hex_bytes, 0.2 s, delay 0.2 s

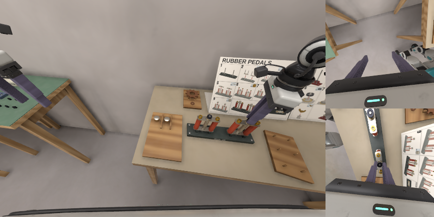R 359 355 261, 0 100 1, 43 -1 90, 19. L -459 269 278, 0 100 0, 98 0 -20, 92. Base. Head -1 48. Camera 498, 0 75 67, 100 0 0

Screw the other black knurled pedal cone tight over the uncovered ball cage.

7F680980081A7FC838FFD800800800800800800482800800800800800
